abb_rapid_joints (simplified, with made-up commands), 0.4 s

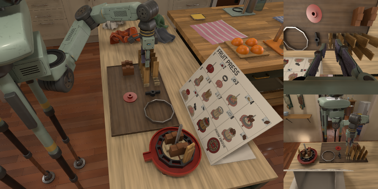R joints -55 108 67 109 65 104 134, 642 -25 168, 0 0 -100, 26 97 0, 26. Torso joints 618. Base. Camera 301 -699 702, 30 64 -71, 91 -42 0
MoveAbsJ [-55.4,107.7,67.1,109.3,65.1,104.5,134.3], v10, fine, tool0;
g_MoveTo 26.1;
Set_torso [618.3];
Set_base [0.0,0.0,0.0];

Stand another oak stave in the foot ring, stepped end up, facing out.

MoveAbsJ [-55.4,106.6,68.2,110.3,66.3,103.6,134.0], v20, fine, tool0;
Set_base [-0.1,0.1,0.0];
